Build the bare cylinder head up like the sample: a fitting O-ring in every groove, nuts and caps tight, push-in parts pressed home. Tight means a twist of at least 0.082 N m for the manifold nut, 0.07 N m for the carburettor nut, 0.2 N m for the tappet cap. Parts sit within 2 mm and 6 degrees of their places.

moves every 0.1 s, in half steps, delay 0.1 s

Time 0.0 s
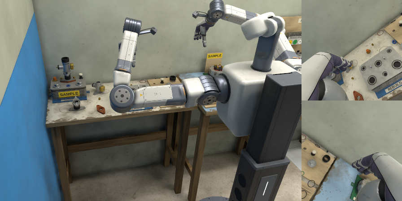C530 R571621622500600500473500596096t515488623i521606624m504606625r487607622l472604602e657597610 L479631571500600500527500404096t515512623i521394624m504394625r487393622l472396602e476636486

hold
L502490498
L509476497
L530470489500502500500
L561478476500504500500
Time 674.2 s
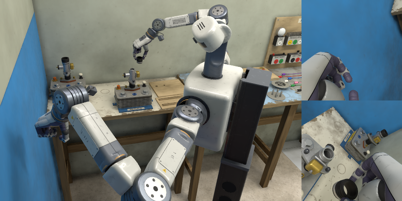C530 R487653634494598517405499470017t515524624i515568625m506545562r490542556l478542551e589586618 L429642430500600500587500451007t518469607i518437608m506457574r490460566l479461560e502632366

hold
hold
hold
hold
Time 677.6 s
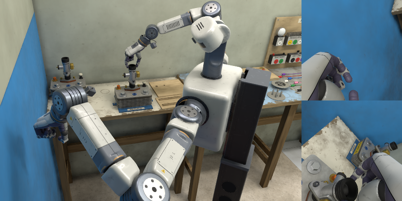C530 R478657614495599516405500470023t514520624i514572626m506545562r490543556l478542551e579582615 L429642429500600500587500451007t518469607i518437608m506457574r490460566l479461560e502632366

Rt500496500i500504500
Rt500495500i501506500m500499503r500499502l500499501
Rm500499506r500500504l501497503
Rt500498500r500499504l500499504
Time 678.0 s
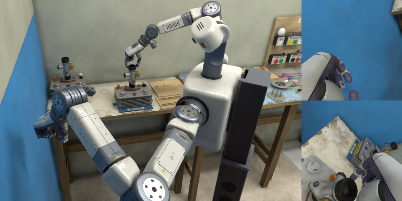C530 R478657614495599516405500470029t515516625i514576626m506545563r490543556l478542551e579582615 L429642429500600500587500451007t518469607i518437608m506457574r490460566l479461560e502632366

Rm500500506r500498506l500499503
R500496500t500501500m500500506r500498505l500499505
R500486498r500499504
R501478496m500499503l501499504
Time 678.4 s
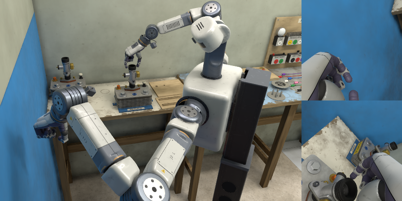C530 R478657614495599516405500470031t515515624i515579626m506544572r490540564l478539557e580581615 L429642429500600500587500451007t518469607i518437608m506457574r490460566l479461560e502632366

R503474496r500500502
R502478498m500500501
R500486500
hold
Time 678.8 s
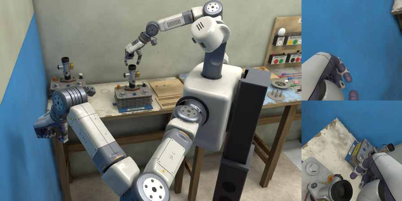C530 R478652614495599516405500470031t515515625i515579626m506543574r490540566l479539559e581581614 L429642429500600500587500451007t518469607i518437608m506457574r490460566l479461560e502632366

hold
hold
R500502500498500498500t500512500i500487500
R500500500
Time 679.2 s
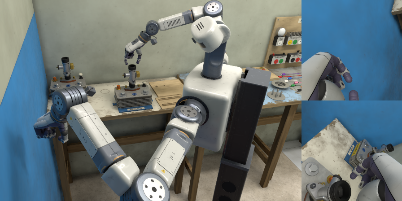C530 R478652614495599516405500470030t515516625i515578626m506544574r490540566l479539560e581581614 L429642429500600500587500451007t518469607i518437608m506457574r490460566l479461560e502632366

R500500502496500499500t500512500i500487500
R500500502494500499500t500511500i501487500
R500502502492500499500t500510500i500493500
R500500502492500497500t500504500i500494500
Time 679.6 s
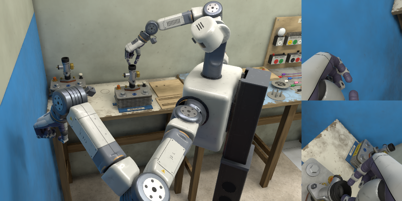C530 R478652614496599512405500470006t515531625i516561626m506544574r490540566l479539560e581582615 L429642429500600500587500451007t518469607i518437608m506457574r490460566l479461560e502632366

R497500504490500496500t500502499i500497499
R497500504490500496500t500504498i501493498m500500499r500500499
R499502504490500496500t500503500i500499500m499500500r499500500
R500502502492500497500i500501500m500499500
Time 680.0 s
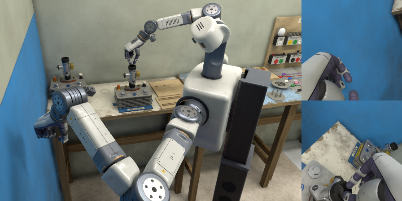C530 R478652614498600506405500470000t515536623i516554625m506544574r490540566l479539560e580585617 L429642429500600500587500451007t518469607i518437608m506457574r490460566l479461560e502632366

R500502502492500499500t500500501m500500501
R500500502494500499500
R500502502494500497500r501500500
hold
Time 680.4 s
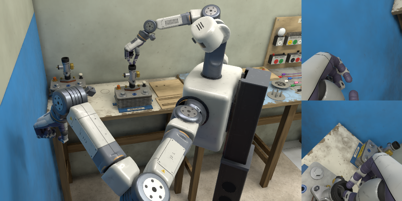C530 R478652614500600501405500470000t515537625i516556625m506544575r490540566l479539560e580587619 L429642429500600500587500451007t518469607i518437608m506457574r490460566l479461560e502632366

R500506500498500500500
R500510500
R500514500
R500514500
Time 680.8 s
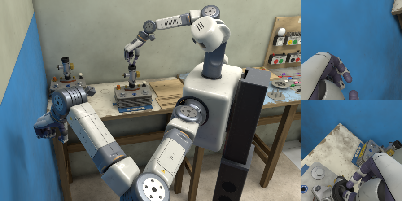C530 R478654614500600500405500470000t515537625i516557625m506544575r491540566l479539560e579588619 L429642429500600500587500451007t518469607i518437608m506457574r490460566l479461560e502632366

R500514500
R500514500
R500516500
R500518500t500498500i499503501
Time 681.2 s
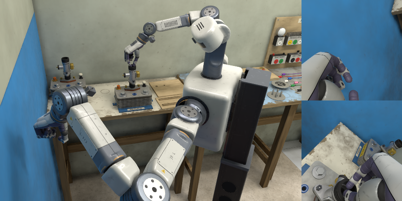C530 R478656614500600500405500470000t515539624i517554624m506544575r491540566l479539560e579589620 L429642429500600500587500451007t518469607i518437608m506457574r490460566l479461560e502632366

R500518500e496498499
R500520502t500495501i499506502
Ri498508503
Rt499493502i498509503
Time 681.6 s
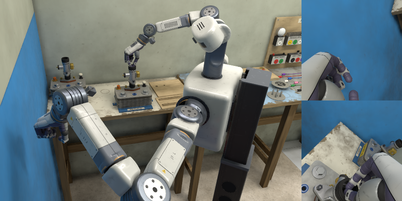C530 R477657614499600500405499470000t515541623i517551624m506544575r491540566l479539560e578588620 L429642429500600500587500451007t518469607i518437608m506457574r490460566l479461560e502631366

Rt499492502i498511503
Rt499491502i498512502
Rt499490502i498514502
Rt500488502i498515503
Ri498516504
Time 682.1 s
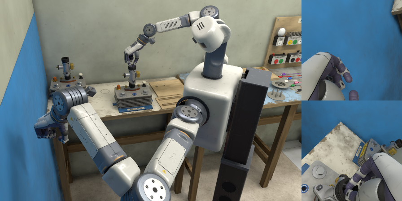C530 R477657614499600500405500470000t515541623i517552624m506544575r491540566l479539560e578588620 L429642429500600500587500451007t518469607i518437608m506457574r490460566l479461560e502632366

Rt500486503i498517504
R502520500t499484504i497518504
R502524500t499483504i497519504
R502528502t499482504i497521504
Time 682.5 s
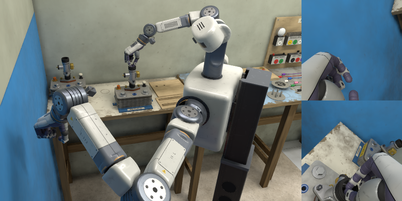C530 R478657614499600500405499470000t515541623i517552624m506544575r491540566l479539560e578589620 L429642429500600500587500451007t518469607i518437608m506457574r490460566l479461560e502632366

R500532502t499481504i497521504
R500536502t499480504i497522504
R500538502t500479504i497523504
Rt500479504i497525503
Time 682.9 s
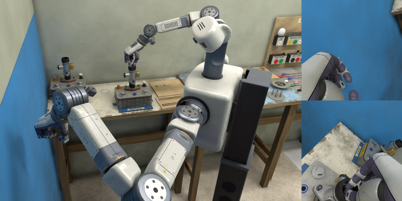C530 R477658614498600500405499470000t515541623i517552625m506544575r491540566l479539560e578589620 L429642429500600500587500451007t518469607i518437608m506457574r490460566l479461560e502631366

Rt500478504i497528503
Rt500477503i497529502
Ri497528502
Rt500475503i497526501
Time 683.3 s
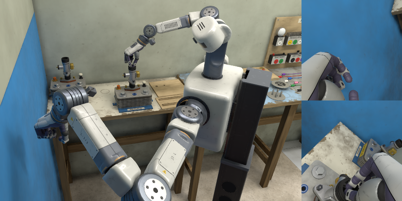C530 R477658614499600500405499470000t515542623i516553626m506544575r491540566l479539560e578589620 L429642429500600500587500451007t518469607i518437608m506457574r490460566l479461560e502632366

Rt500473504i497523501
Rt500473504i497525500
R502524502t500472504i497525502
R502506502t501481504i498519503
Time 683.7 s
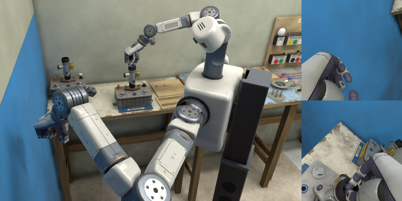C530 R477658614498600500405498470000t514542622i517550622m506544575r491540566l479539560e578589620 L429642429500600500587500451007t518469607i518437608m506457574r490460566l479461560e502632366

R500484502t501495501i499506503m500500498r500500499l500501499
R500464502t501503498i500498501m500500497r500500497l500500497
R500452500t501509496i501492498m500500497l501500497
R502454498m500500497r500500497l501500497
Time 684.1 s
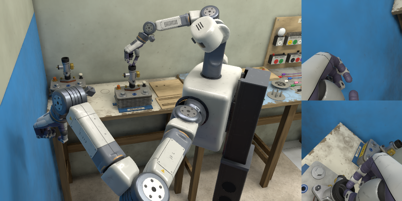C530 R477653615500600500405500470000t515540622i517554623m506544573r491540564l479539558e579588620 L428642429500600500587500451007t518469607i518437608m506457574r490460566l479461560e502632366

R500470498t501508498m500500497r499500497l501501497
Rt500494503i499505503m500500503r499500503l500500503
Rt500497501i499503501m500499503
Rt500496502i499504502m500500504r500500504
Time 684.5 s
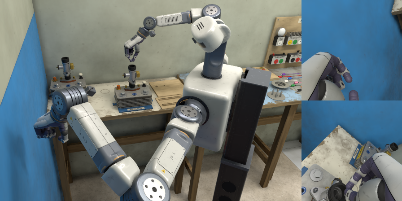C530 R477648614500600500405500470000t515539623i516555625m506544573r490540565l479539558e580586618 L429642429500600500587500451007t518469607i518437608m506457574r490460566l479461560e502632366

Rt500498501m500500501
R502498500 Lt499506500i499494500
R500488500 Lt498517503i498483503
R502474500t500494500i499505500 Lt497519511i497476515
R514462500t500482500i499517500 Lt498521516i498483515
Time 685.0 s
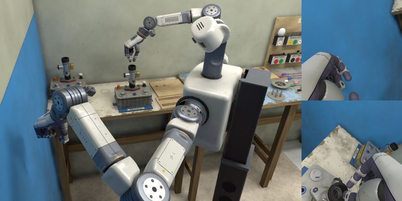C530 R478647614500600500405500470000t515537624i516557626m506544574r490540566l479539559e580586618 L429642429500600500587500451017t517475608i517430609m506457574r490460566l479461560e502632366

R533456500t500471500i499528500 Lt499513512i500493509
R557456500t500473500i499526500 Li501497503
R577460499i500516499 Li500498501
R591464499
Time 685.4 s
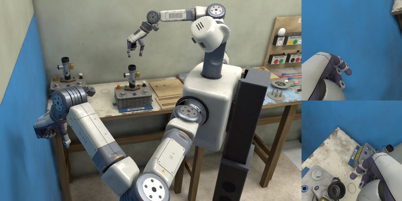C530 R486638614500600500405500470041t515508625i514586626m506544574r490540566l479539559e591587618 L429642429500600500587500451046t515495623i515412624m506457574r490460566l479461560e502632366

R597468501
R599470501
R597470501e584554498
R595472500e576560497
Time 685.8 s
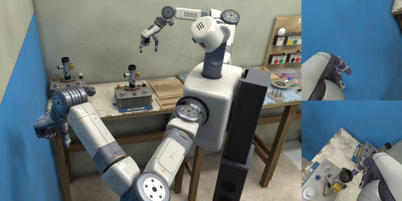C530 R503632614500600500405500470047t515504624i515589625m506544574r490540566l479539559e606593618 L429642429500600500587500451047t515495623i515411624m506457574r490460566l479461560e502632366

R591476499e563566499
R579484499
R565494501
R544508502
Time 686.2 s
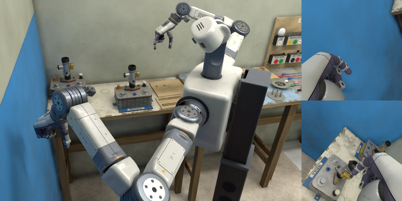C530 R521627614499600500405499470047t515504624i515589625m506544574r490540566l479539559e619607618 L429642429500600500587500451047t515496623i515411624m506457574r490460566l479461560e502632366

R526516500
R512514500
hold
hold
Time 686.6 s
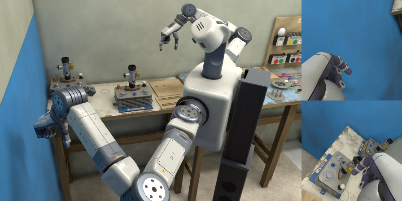C530 R527629614500600500405500470047t515504624i515589625m506544574r490540566l479539559e623615618 L429642429500600500587500451047t515496623i515411624m506457574r490460566l479461560e502632366

hold
hold
hold
hold
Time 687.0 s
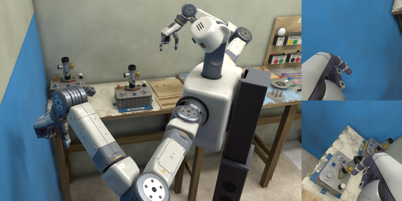C530 R527629614500600500405500470047t515504624i515589625m506544574r490540566l479539559e623614618 L429642429500600500587500451047t515496623i515411624m506457574r490460566l479461560e502632366

hold
hold
hold
hold
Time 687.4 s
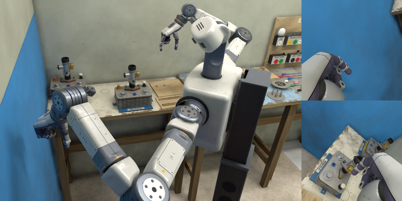C530 R527629614500600500405500470047t515504624i515589625m506544574r490540566l479539559e623614618 L429642429500600500587500451047t515496623i515411624m506457574r490460566l479461560e502632366

done
